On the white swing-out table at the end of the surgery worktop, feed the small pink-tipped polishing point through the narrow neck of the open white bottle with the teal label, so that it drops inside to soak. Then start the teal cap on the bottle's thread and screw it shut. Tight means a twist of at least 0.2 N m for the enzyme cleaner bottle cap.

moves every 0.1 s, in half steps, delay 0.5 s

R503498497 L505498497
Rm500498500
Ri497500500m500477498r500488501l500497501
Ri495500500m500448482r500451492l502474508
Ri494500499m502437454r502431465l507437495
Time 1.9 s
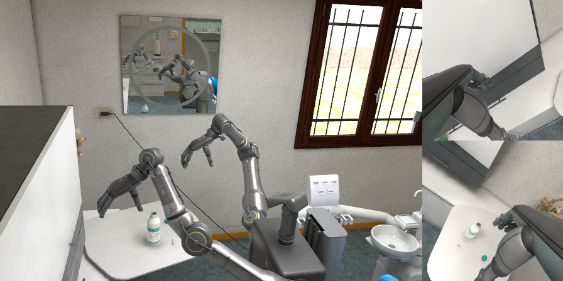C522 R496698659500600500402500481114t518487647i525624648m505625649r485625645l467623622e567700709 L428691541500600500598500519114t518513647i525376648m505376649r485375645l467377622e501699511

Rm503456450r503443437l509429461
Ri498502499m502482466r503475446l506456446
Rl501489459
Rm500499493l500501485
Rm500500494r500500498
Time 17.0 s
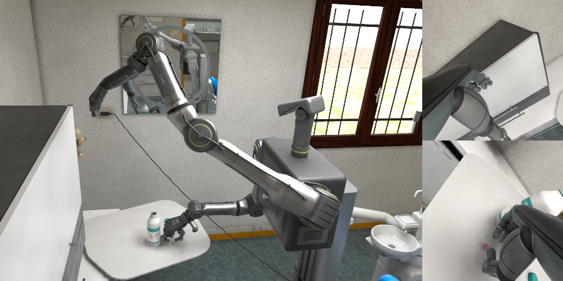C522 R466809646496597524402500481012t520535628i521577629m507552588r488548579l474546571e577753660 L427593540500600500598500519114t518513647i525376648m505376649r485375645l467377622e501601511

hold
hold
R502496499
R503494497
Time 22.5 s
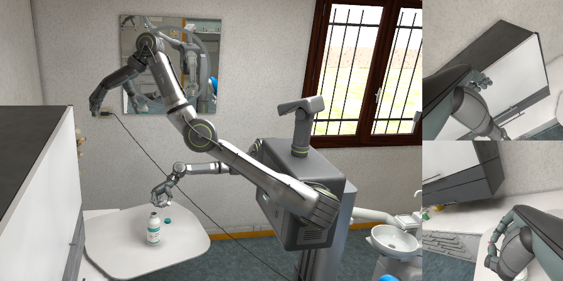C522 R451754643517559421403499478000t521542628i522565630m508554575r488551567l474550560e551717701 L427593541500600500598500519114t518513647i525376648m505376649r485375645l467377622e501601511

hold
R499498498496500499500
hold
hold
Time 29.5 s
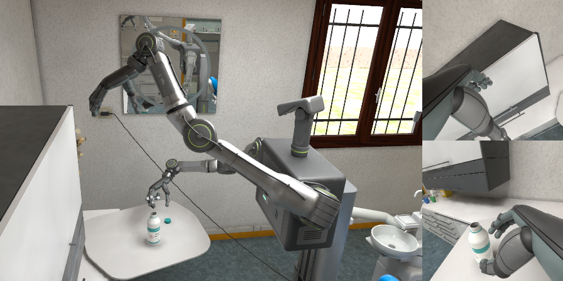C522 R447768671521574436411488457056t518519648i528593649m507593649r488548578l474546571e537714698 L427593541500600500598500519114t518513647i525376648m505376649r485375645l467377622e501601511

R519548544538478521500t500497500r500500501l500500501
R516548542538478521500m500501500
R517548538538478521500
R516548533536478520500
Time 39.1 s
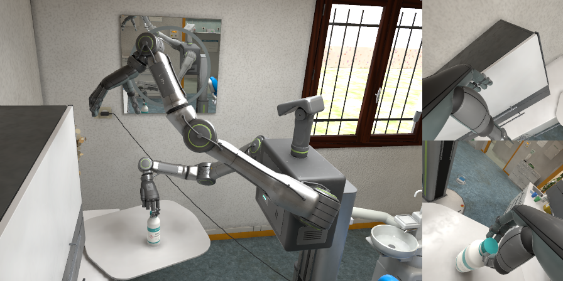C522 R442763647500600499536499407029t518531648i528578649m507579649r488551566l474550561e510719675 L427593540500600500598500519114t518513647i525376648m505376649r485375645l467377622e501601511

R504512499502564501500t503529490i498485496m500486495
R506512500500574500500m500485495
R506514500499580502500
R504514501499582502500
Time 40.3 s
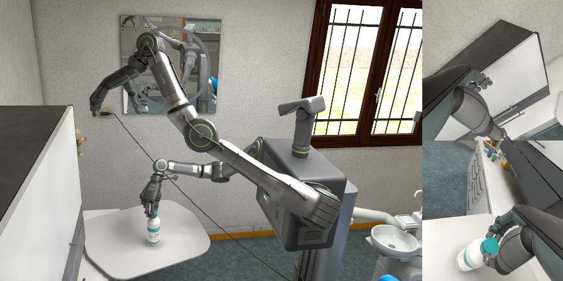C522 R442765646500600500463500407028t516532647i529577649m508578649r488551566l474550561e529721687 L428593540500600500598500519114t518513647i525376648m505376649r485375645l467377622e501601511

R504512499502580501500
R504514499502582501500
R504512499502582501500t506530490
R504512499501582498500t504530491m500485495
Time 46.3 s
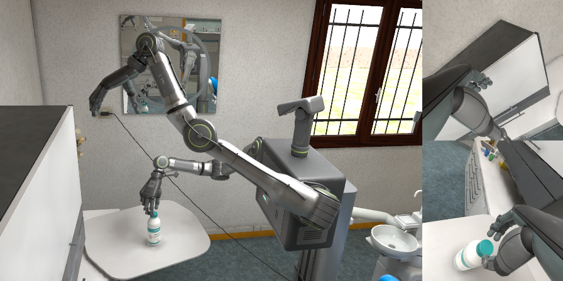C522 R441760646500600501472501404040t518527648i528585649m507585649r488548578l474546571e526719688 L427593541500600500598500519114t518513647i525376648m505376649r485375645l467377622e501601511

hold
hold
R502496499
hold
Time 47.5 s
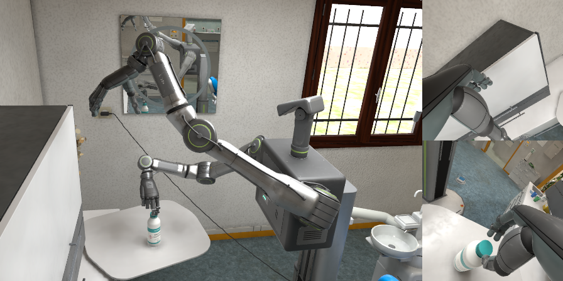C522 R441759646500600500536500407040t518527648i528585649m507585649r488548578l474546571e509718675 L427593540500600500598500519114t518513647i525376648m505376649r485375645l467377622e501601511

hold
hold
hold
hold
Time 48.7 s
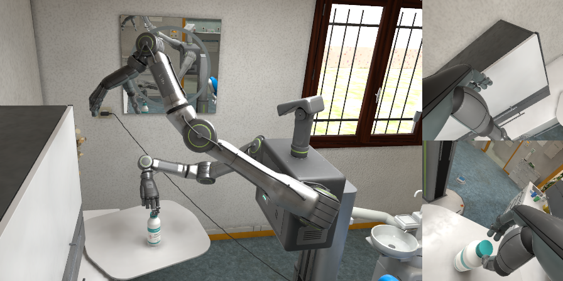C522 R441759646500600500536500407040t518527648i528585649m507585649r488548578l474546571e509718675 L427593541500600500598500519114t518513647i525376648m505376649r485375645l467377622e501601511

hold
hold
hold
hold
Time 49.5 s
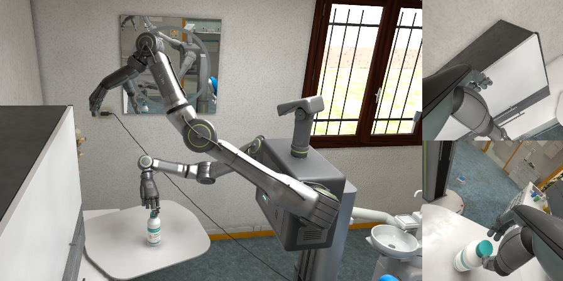C522 R441759646500600500536500407040t518527648i528585649m507585649r488548578l474546571e509718675 L427593541500600500598500519114t518513647i525376648m505376649r485375645l467377622e501601511

hold
hold
hold
hold
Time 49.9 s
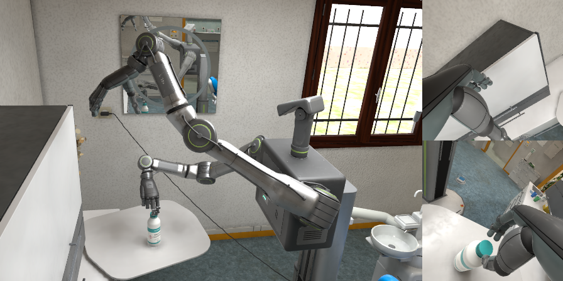C522 R441759646500600500536500407040t518527648i528585649m507585649r488548578l474546571e509718675 L427593541500600500598500519114t518513647i525376648m505376649r485375645l467377622e501601511

hold
hold
hold
hold
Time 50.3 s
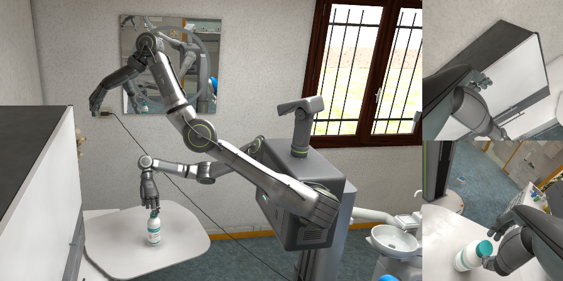C522 R441759646500600500536500407040t518527648i528585649m507585649r488548578l474546571e509718675 L427593541500600500598500519114t518513647i525376648m505376649r485375645l467377622e501601511

hold
hold
hold
hold
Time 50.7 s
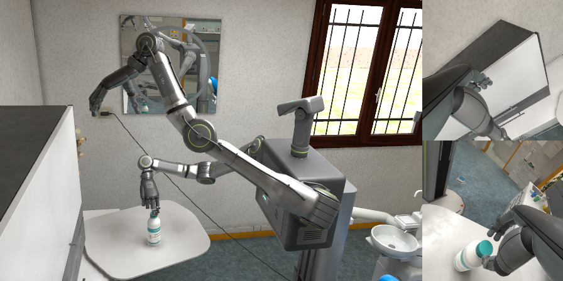C522 R441759646500600500536500407040t518527648i528585649m507585649r488548578l474546571e509718675 L427593541500600500598500519114t518513647i525376648m505376649r485375645l467377622e501601511

hold
hold
hold
hold
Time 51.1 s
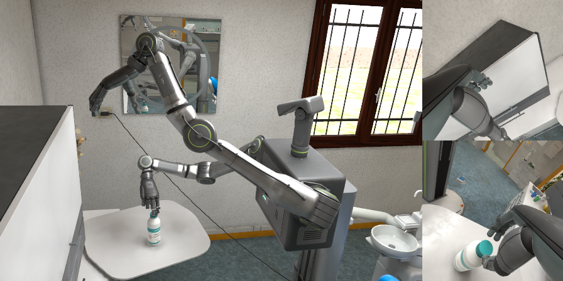C522 R441759646500600500536500407040t518527648i528585649m507585649r488548578l474546571e509718675 L427593541500600500598500519114t518513647i525376648m505376649r485375645l467377622e501601511

hold
hold
hold
hold
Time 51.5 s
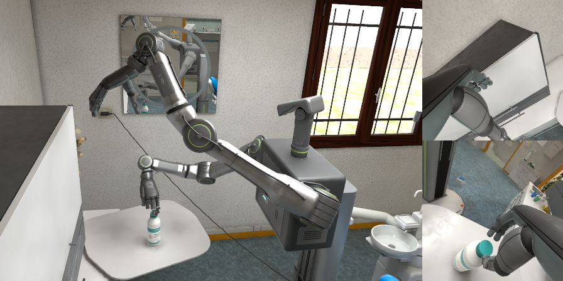C522 R441759646500600500536500407040t518527648i528585649m507585649r488548578l474546571e509718675 L427593541500600500598500519114t518513647i525376648m505376649r485375645l467377622e501601511

hold
hold
hold
hold
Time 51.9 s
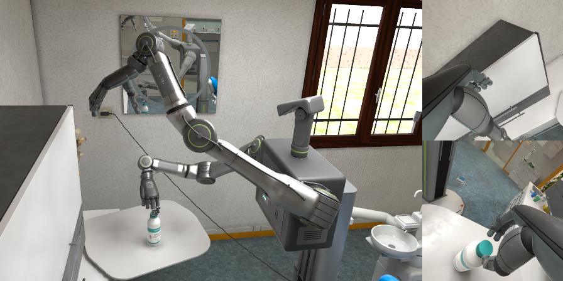C522 R441759646500600500536500407040t518527648i528585649m507585649r488548578l474546571e509718675 L427593541500600500598500519114t518513647i525376648m505376649r485375645l467377622e501601511

hold
hold
hold
hold
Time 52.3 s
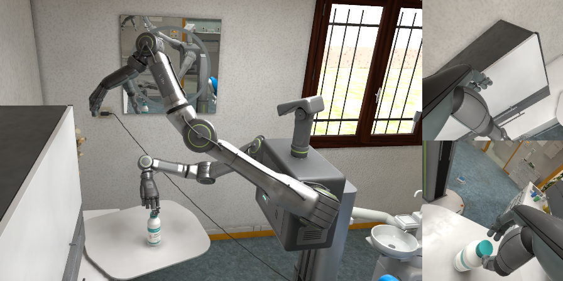C522 R441759646500600500536500407040t518527648i528585649m507585649r488548578l474546571e509718675 L427593541500600500598500519114t518513647i525376648m505376649r485375645l467377622e501601511

hold
hold
hold
hold
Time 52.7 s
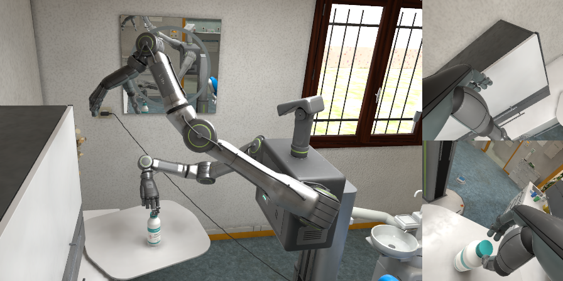C522 R441759646500600500536500407040t518527648i528585649m507585649r488548578l474546571e509718675 L427593541500600500598500519114t518513647i525376648m505376649r485375645l467377622e501601511

hold
hold
hold
hold
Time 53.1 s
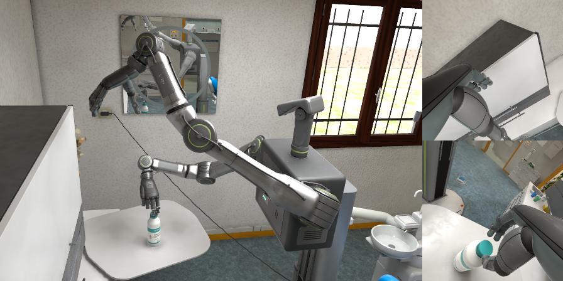C522 R441759646500600500536500407040t518527648i528585649m507585649r488548578l474546571e509718675 L427593541500600500598500519114t518513647i525376648m505376649r485375645l467377622e501601511

hold
hold
hold
hold
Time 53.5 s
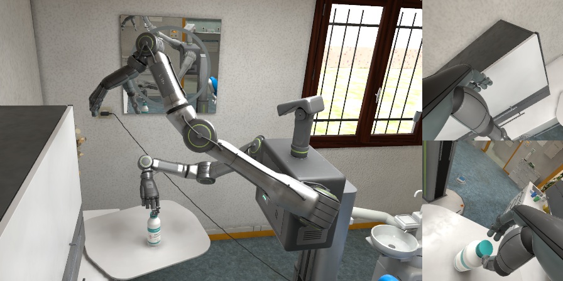C522 R441759646500600500536500407040t518527648i528585649m507585649r488548578l474546571e509718675 L427593541500600500598500519114t518513647i525376648m505376649r485375645l467377622e501601511

hold
hold
hold
hold
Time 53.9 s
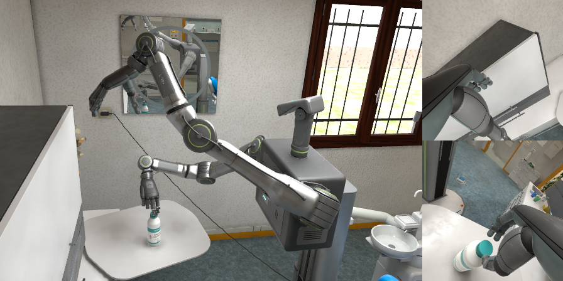C522 R441759646500600500536500407040t518527648i528585649m507585649r488548578l474546571e509718675 L427593541500600500598500519114t518513647i525376648m505376649r485375645l467377622e501601511

hold
hold
hold
hold
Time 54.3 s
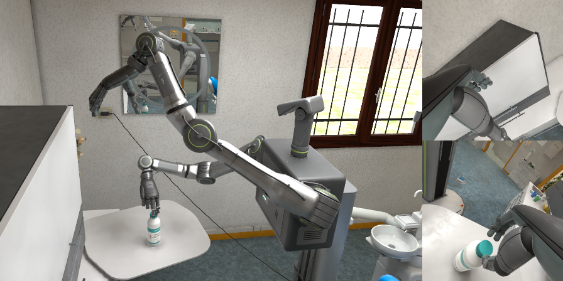C522 R441759646500600500536500407040t518527648i528585649m507585649r488548578l474546571e509718675 L427593541500600500598500519114t518513647i525376648m505376649r485375645l467377622e501601511

hold
hold
hold
hold
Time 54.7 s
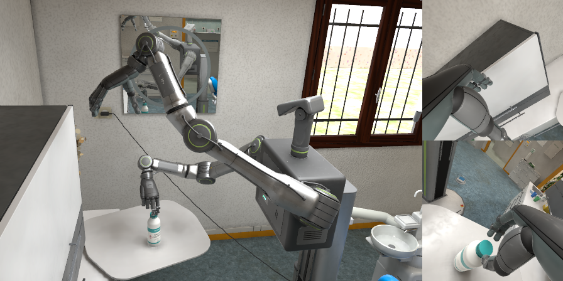C522 R441759646500600500536500407040t518527648i528585649m507585649r488548578l474546571e509718675 L427593541500600500598500519114t518513647i525376648m505376649r485375645l467377622e501601511

hold
hold
hold
hold
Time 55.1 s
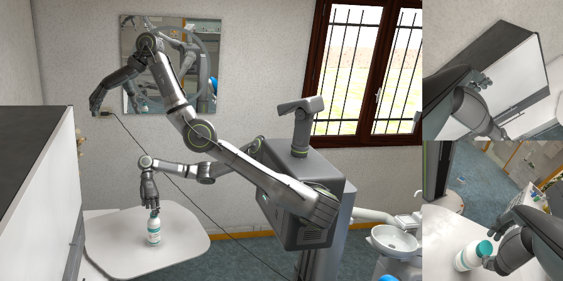C522 R441759646500600500536500407040t518527648i528585649m507585649r488548578l474546571e509718675 L427593541500600500598500519114t518513647i525376648m505376649r485375645l467377622e501601511

hold
hold
hold
hold
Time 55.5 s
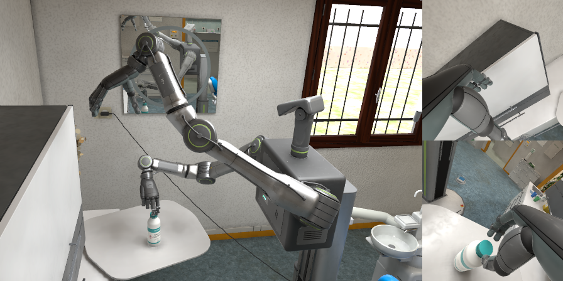C522 R441759646500600500536500407040t518527648i528585649m507585649r488548578l474546571e509718675 L427593541500600500598500519114t518513647i525376648m505376649r485375645l467377622e501601511

hold
hold
R504510499
R506520500
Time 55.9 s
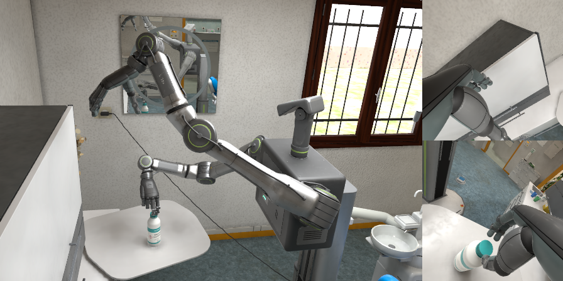C522 R441759646500600500536500407040t518527648i528585649m507585649r488548578l474546571e509718675 L427593541500600500598500519114t518513647i525376648m505376649r485375645l467377622e501601511

R506520500
hold
R505502497
hold
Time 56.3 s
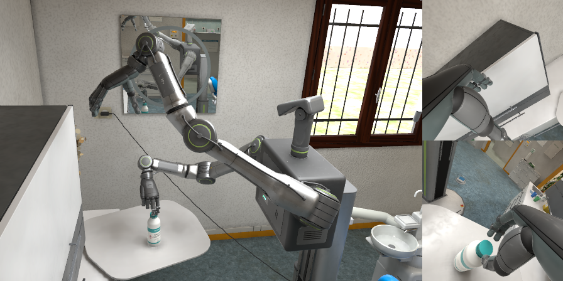C522 R441759646500600500536500407040t518527648i528585649m507585649r488548578l474546571e509718675 L427593541500600500598500519114t518513647i525376648m505376649r485375645l467377622e501601511

hold
hold
hold
hold
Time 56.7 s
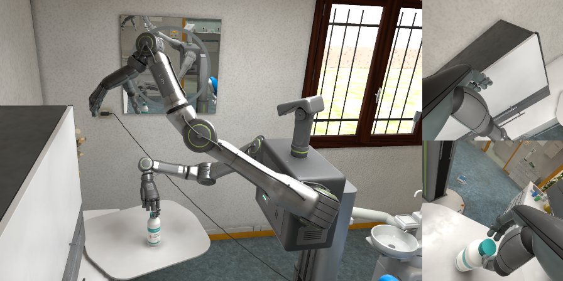C522 R442762646500600500536500407040t518527648i528585649m507585649r488548578l474546571e510719675 L427593541500600500598500519114t518513647i525376648m505376649r485375645l467377622e501601511

hold
hold
hold
hold
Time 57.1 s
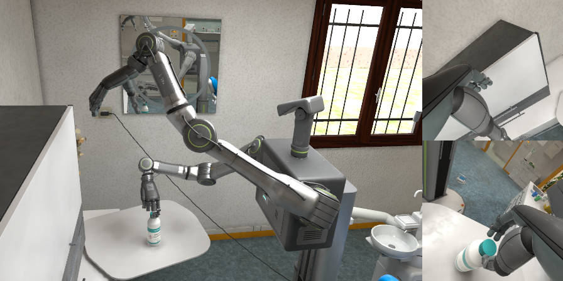C522 R442763646500600500536500407040t518527648i528585649m507585649r488548578l474546571e510719675 L427593541500600500598500519114t518513647i525376648m505376649r485375645l467377622e501601511

hold
hold
hold
Rt500501500i500497500m500498500
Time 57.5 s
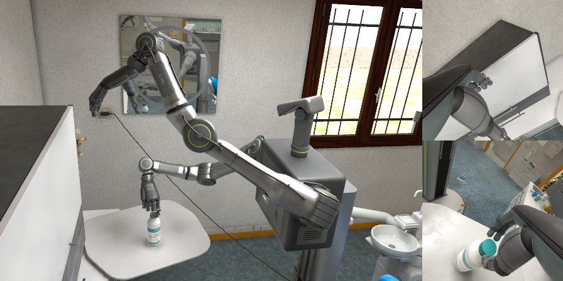C522 R442763646500600500536500407040t518527648i528585649m507585649r488548578l474546571e510719675 L427593541500600500598500519114t518513647i525376648m505376649r485375645l467377622e501601511

Rt500504500i500494500m500495500
Rm500495500
Rt500504500i500494500m500495500
R502498499t500498500i500494500m500495500
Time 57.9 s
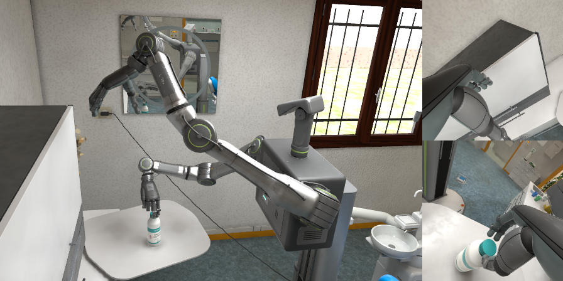C522 R442763646500600500536500407040t518527648i528585649m507585649r488548578l474546571e510719675 L427593541500600500598500519114t518513647i525376648m505376649r485375645l467377622e501601511

R502504499t500501500i500498500m500499500
R502510499t501515497i499494498m500495498r500500498l501500498
R502514499t502528493i498491497m500491496r500500496l501501497
R502518499t503532490i498486495m499487494
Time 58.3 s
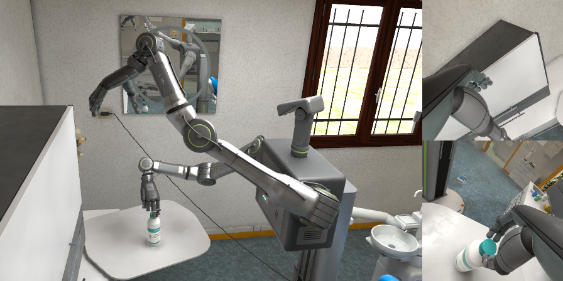C522 R442763646500600500536500407033t518529648i528580649m507581649r488548578l474546571e510719675 L427593541500600500598500519114t518513647i525376648m505376649r485375645l467377622e501601511

R502520499t503530490r500500497l501501497
R502524499t503531490i497484495m500486495r500500497l501501497
R502524499r500500497
R502526499r500501497l500500497
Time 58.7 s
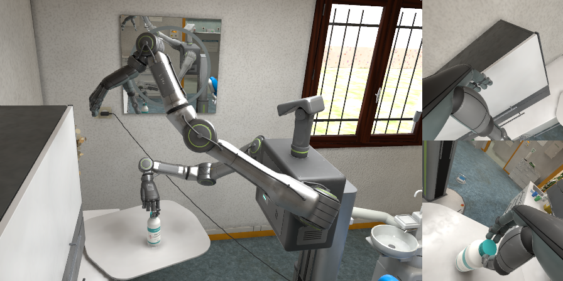C522 R442763646500600500536500407031t518529648i529577650m507579649r488548578l474546570e510719675 L427593540500600500598500519114t518513647i525376648m505376649r485375645l467377622e501601511

R504528499r500501497l500500497
R504528501
R504528501r499501497l500501498
R504530501501508498500
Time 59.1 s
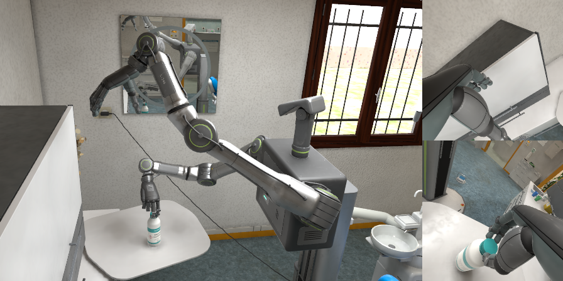C522 R442764646500600500536500407028t518531648i529577649m507578648r489548573l475548566e510719674 L428593540500600500598500519114t518513647i525376648m505376649r485375645l467377622e501601511

R504530501501526498500
R504530501501548498500r500502499l500501499
R504530501500566500500
R504528501500576500500
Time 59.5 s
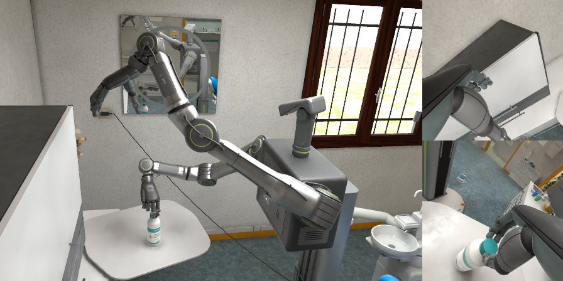C522 R442764646499600500536500407029t518531648i528577649m507578648r489549569l475548563e510719674 L428593540500600500598500519114t518513647i525376648m505376649r485375645l467377622e501601512

R504528501500580500500
R504530501498580499500
R504530501498582499500
R505530503500582500500
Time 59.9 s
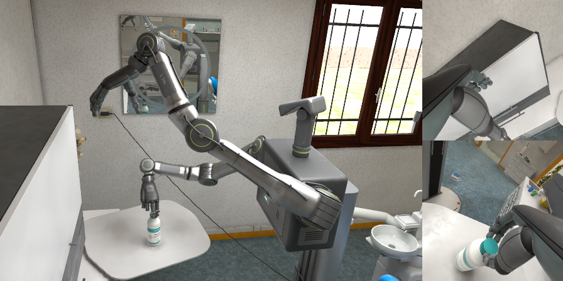C522 R442764646500600500525500403028t517531648i528577649m508578648r488550567l474549561e512720676 L428593540500600500598500519114t518513647i525376648m505376649r485375645l467377622e501601512

R505530503500582500500
R505532503500582500500
R505532503500582500500
R505532503500582500500
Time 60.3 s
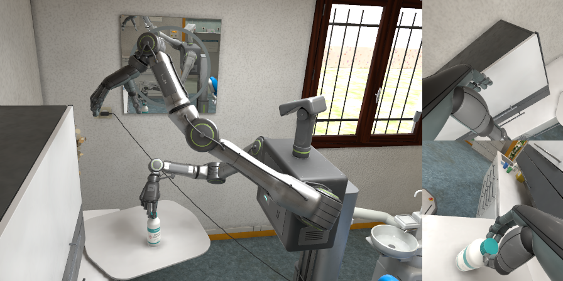C522 R442765645500600501483501401028t517531648i528577649m508577648r488551567l474550561e523721684 L428593540500600500598500519114t518513647i525376648m505376649r485375645l467377622e501601512

R505532503500582500500
R505532503500582500500
R505532503500582500500
R505532503501584498500
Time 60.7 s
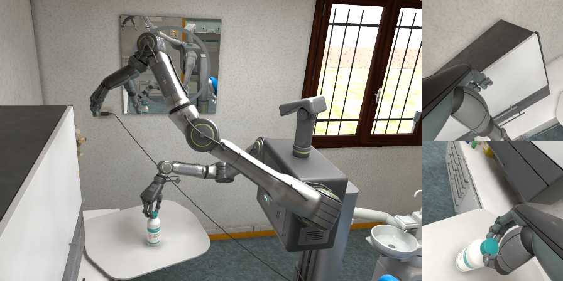C522 R442765645500600500442500419028t516531648i528576648m508577647r488551567l474550561e534723689 L428593540500600500598500519114t518513647i525376648m505376649r485375645l467377622e501601512

R505532503501584498500
R507532504501584498500
R507534504501582498500
R507534504501582498500
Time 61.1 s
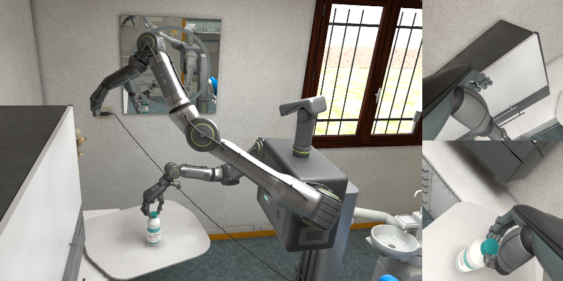C522 R442765645499600500412499452028t515531647i528576648m508577647r488551567l474550561e541727688 L428593540500600500598500519114t518513647i525376648m505376649r485375645l467377622e501601512

R507534506499582496500
R507532506499584496500
R509534506499584496500
R510534503501578496500
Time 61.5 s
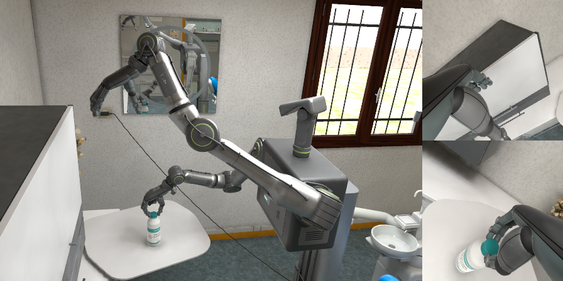C522 R441765645499600500400499496028t514531647i528575648m508578647r488551567l474550561e543734681 L428593540500600500598500519114t518513647i525376648m505376649r485375645l467377622e501601512

R510534501501570496500
R510534501499558496500
R510536501499548496500
R510534501499534496500
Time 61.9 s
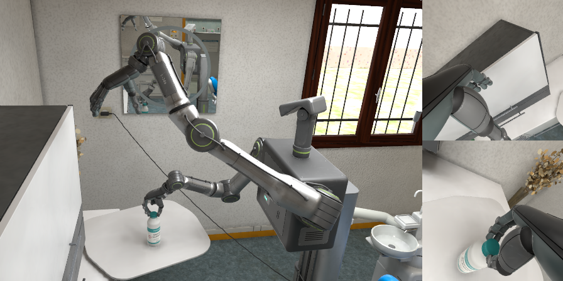C522 R441765645498600499408499539027t509532647i528574648m508579648r488551567l474550561e540742669 L428593540500600500598500519114t518513647i525376648m505376649r485375645l467377622e502601512

hold
hold
L499500502
hold
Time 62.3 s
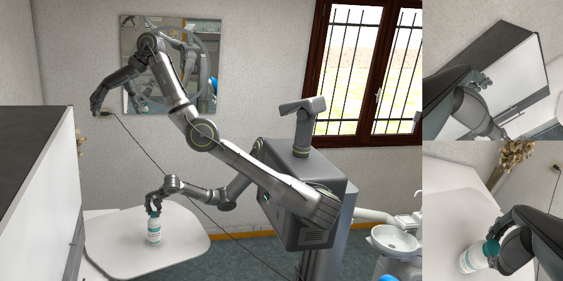C522 R441765646498600500430498571026t506532646i528573648m508579648r488551567l474550561e534746657 L428593540500600500598500519114t518513647i525376648m505376649r485375645l467377622e501601512

R509534498
hold
hold
hold
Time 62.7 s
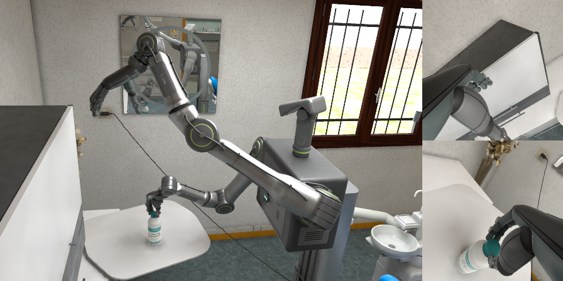C522 R441765646498600501440498580026t505532646i528573648m508579648r488551567l474550561e532747653 L428593540500600500598500519114t518513647i525376648m505376649r485375645l467377622e501601512

hold
hold
R508530500t514526493i498491497m499486496l500500501
R508524500t513514498i499499500m499494499r500500503l501498503
